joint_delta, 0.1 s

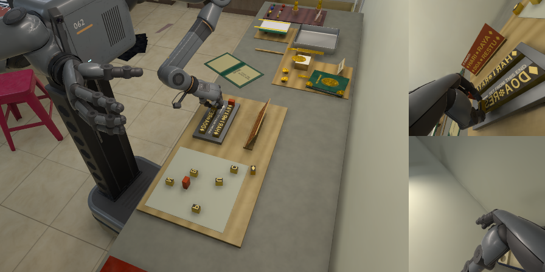R joints -38 95 63 140 -143 59 -21, 515 -279 522, 89 43 -12, 44 -90 4, 96, tips 17 -13 122, 29 106 123, 6 107 125, -18 107 121. L joints 57 58 -111 132 16 -107 123, 380 220 54, -5 41 -91, -90 -41 -14, 9, tips 17 -28 123, 25 -64 125, 6 -44 69, -13 -41 61. Torso joints 712. Camera 864 -556 849, -39 56 -73, 85 53 -5

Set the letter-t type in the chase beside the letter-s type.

L497497499494497503501491t500496499i500504499m500500500r500500500
